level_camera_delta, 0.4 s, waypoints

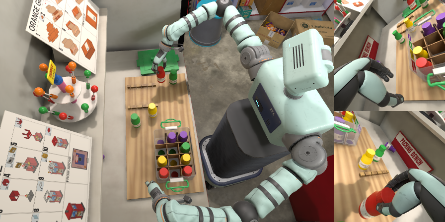R -20 941 711, 9 99 -11, -78 0 -63, 30, tips 13 18 104, 17 60 106, 3 60 105. L -29 894 85, 0 100 0, 62 0 -78, 40, tips 12 -13 105, 18 -65 106, 4 -66 105. Base. Camera 1109, 1 90 44, 100 -1 0

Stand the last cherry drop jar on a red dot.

R507426445500513500485t501511498i500494499m500496499 L500500500500500500501t500501500i500500500m500500500 B500500500
